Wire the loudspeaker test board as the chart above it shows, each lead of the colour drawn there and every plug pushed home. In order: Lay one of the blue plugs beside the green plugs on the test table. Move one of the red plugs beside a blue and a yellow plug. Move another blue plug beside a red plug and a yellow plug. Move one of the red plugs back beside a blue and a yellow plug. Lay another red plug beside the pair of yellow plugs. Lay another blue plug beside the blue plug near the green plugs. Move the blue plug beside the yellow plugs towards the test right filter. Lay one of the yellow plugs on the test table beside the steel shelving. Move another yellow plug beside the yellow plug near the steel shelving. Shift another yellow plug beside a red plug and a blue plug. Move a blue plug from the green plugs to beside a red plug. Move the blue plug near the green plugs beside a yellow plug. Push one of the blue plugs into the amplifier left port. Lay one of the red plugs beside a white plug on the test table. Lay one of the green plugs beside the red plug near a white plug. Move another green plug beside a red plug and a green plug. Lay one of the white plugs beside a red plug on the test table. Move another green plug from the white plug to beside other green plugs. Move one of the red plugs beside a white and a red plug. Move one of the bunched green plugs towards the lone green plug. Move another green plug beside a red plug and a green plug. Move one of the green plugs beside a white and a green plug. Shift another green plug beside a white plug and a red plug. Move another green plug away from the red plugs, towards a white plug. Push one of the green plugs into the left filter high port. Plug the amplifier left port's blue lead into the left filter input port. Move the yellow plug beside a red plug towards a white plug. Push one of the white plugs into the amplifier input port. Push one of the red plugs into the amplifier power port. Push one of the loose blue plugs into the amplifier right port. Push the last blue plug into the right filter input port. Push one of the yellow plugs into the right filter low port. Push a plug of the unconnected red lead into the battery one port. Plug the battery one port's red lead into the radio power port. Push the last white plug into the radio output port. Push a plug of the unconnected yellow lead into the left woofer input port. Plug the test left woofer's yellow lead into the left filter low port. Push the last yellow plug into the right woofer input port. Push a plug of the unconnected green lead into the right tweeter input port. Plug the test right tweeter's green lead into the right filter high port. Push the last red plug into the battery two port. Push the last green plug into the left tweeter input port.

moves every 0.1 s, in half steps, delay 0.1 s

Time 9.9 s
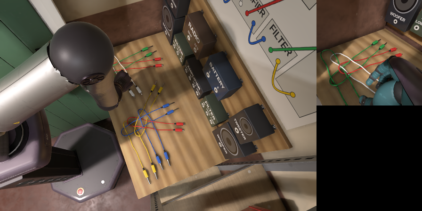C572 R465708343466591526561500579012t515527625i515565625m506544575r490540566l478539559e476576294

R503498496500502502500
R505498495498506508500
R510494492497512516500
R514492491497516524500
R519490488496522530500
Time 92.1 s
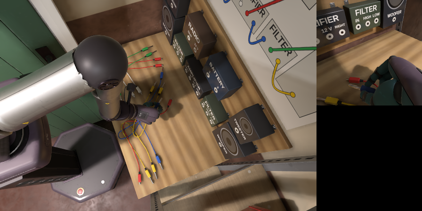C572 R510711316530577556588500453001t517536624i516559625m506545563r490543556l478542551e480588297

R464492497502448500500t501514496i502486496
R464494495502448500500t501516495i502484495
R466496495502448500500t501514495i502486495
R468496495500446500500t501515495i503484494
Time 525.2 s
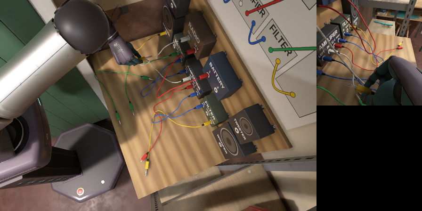C572 R493686359552584518533500405002t514534624i517557625m507545563r490543556l478542551e470584314

R553524562502466500500t502514496i502486495
R543522548502476500500t502516495i502484494
R526514530t503518494i503482493
R513506515t503520493i504480492
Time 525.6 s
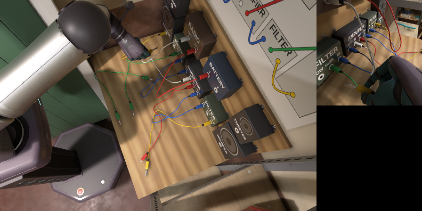C572 R500690370546584528551500414002t514534624i516557625m507545563r490543556l478542551e471587316

R505500505500496498500t502514496i502487495
Rt502509497i502491497
hold
R499498496
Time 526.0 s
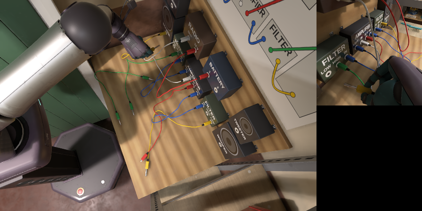C572 R502691372546584529554500416002t514534624i516557625m507545563r490543556l478542551e471588316

hold
hold
hold
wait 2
R504504501500504500500
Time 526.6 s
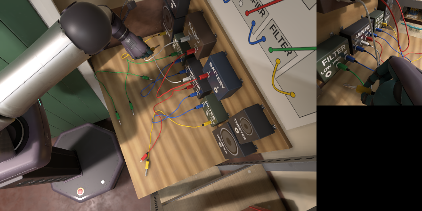C572 R502691372546584529554500416002t514533624i517557626m507545563r490543556l478542551e471588316

R514512503502508498500
R527522510502514498500
R538530514503518496500
R547530518503520496500
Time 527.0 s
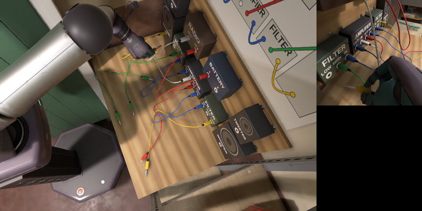C572 R505693373548583528550500414002t514533624i517557626m507545563r490543556l478542551e471590317

R547528518503518496500
R542518515
R531508508
R518502504
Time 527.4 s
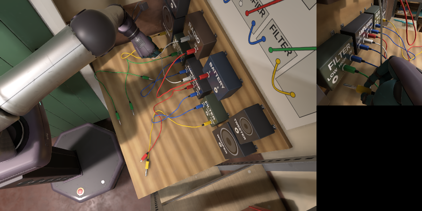C572 R511697375551582524543500410002t514533624i517557626m507545563r490543556l478542551e471598321

hold
hold
hold
hold
R504496501499504504500
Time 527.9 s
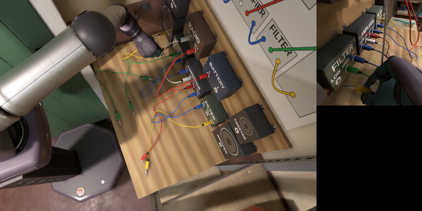C572 R514697376552582524542500409002t514533624i517557626m507545563r490543556l478542551e471599321

R510496502496508507500
R517496508496512511500
R521498508494514511500
R523496509496512509500
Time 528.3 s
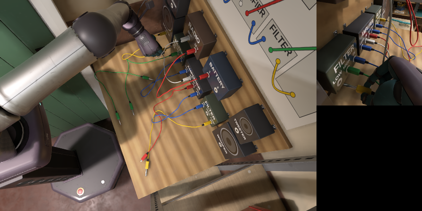C572 R515697377549584521538500408002t514533624i517557626m507545563r490543556l478542551e471601322

R523496507
R520498504
R516498503500500500500
hold
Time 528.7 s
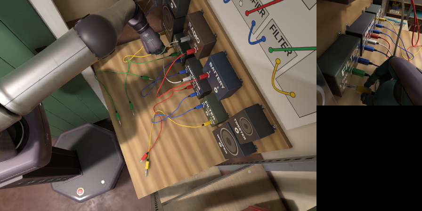C572 R519697378547586517534500406002t514533624i517557626m507545563r490543556l478542551e471604323

hold
hold
hold
R500498498503496496500t501512497i501488496
R500498498504492493500t502517495i502484494
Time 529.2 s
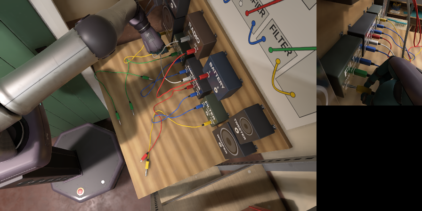C572 R520697379547586517535500406002t514533624i517557626m507545563r490543556l478542551e471605323

R503500496507486485500t502518494i502483493
R505500497508482481500i503482493
R508500502510482480500
R511498504508484483500t503520493i504480492
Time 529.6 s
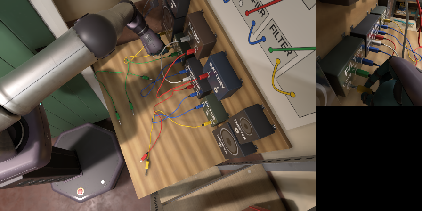C572 R520697379552582523541500409001t514534624i516557626m507545563r490543556l478542551e471603323

R514498509506490489500t504523491i505476489
R518496514504494493500t504527489i505473487
R517498516t504530487i505469484
R519496516t505533484i507466481
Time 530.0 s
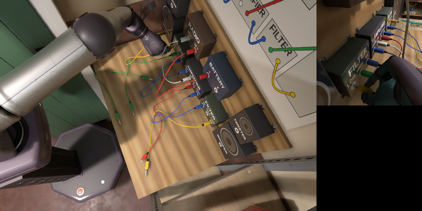C572 R522697380555578528546500411001t514535624i516557626m507545563r490543556l478542551e471602322

R525498517t506536482i508463479
R529498520
R529498518i508462478
R523498515
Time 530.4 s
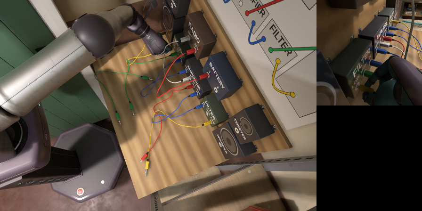C572 R524697381556578528545500411000t512537623i516558626m507545563r490543556l478542551e470604323

R516498513
hold
hold
hold
R505498503
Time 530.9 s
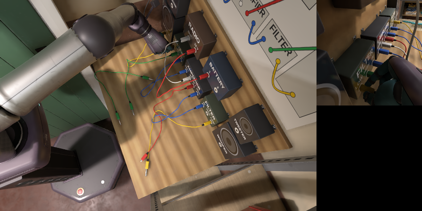C572 R525697382556578528545499411000t511538623i515559626m507545563r490543556l478542551e470605324

R503498496t508533484i508461479
R501498496t507524489i506469485m500500502r500499502l500499501
Rt505507497i502489495m500499507r500499503l501499503
Rt504493501i500504499r500498508l501498507
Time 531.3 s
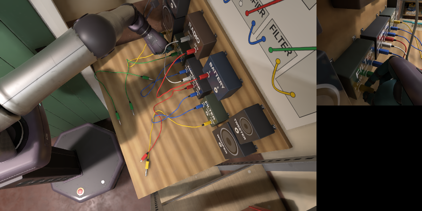C572 R525697382556578529546500411000t512537623i516559626m507545564r490542557l478541552e471604323

Rt503492501i499506499m499499508r500499505l501498506
Rt503491501i500506499
Rt501495501m500499503r500500502l500499502
Rt500499500i500502500m500500502l500500502
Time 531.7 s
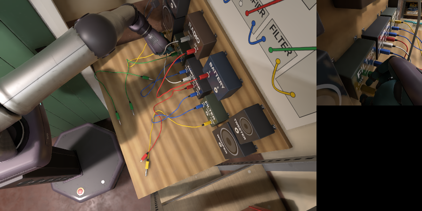C572 R526697382556578529546500411009t515530624i515564625m506543572r490541563l479539558e471604323

Ri499500501r500500502
R495494495r500500502
R491488494
R484478490i500499500
R476470487500498500500
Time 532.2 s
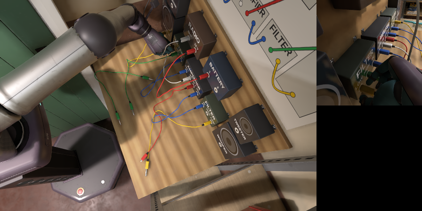C572 R525696382556578529546500411011t515528624i515566626m506543574r490540566l479539560e471603323

R466462487500492500500
R459454490500484500500e503448474
R450452494500476500500
R443452498500470500500
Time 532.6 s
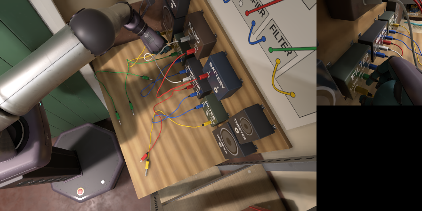C572 R521691380555578531549500413011t515528624i515565626m506543574r490540566l479539560e471597321

R439454498500468500500
R435458497500468500500
R435464491500474500500
R432470484500482500500
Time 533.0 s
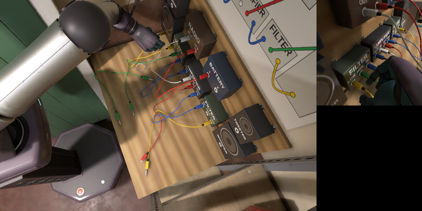C572 R512684381549578540563500422011t515528624i515565626m506543574r490540566l479539560e470587316

R435476480
R441482478
R453488482
R466492485
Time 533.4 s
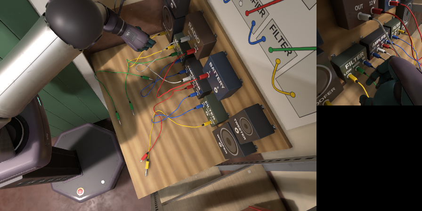C572 R501680379546578543569500427011t515528624i515565626m506543574r490540566l479539560e468580314

R480494490
hold
hold
hold
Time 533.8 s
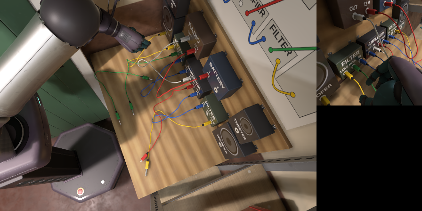C572 R497679377546578543569500427011t515528624i515565626m506543574r490540566l479539560e467578314

hold
hold
hold
hold
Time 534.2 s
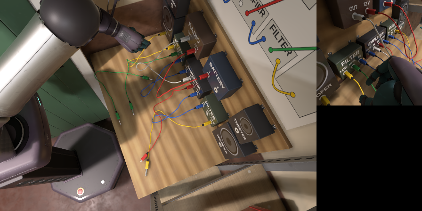C572 R497679377546578543569500427011t515528624i515565626m506543574r490540566l479539560e467578314

hold
hold
hold
hold
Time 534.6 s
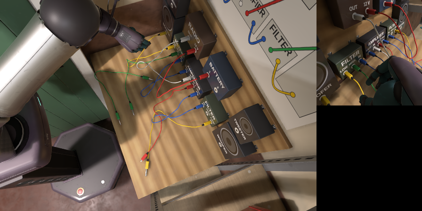C572 R497679377546578543569500427011t515528624i515565626m506543574r490540566l479539560e467578314

hold
R500496482
R502496462500502500500
R503492427500508500500
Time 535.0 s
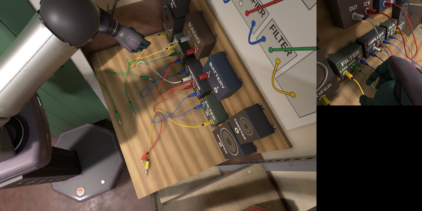C572 R497679377546578543569500427011t515528624i515565626m506543574r490540566l479539560e467578314

R503490398500514500500
R499492377500524500500e513470446
R493494368500532500500
R486496370500540500500
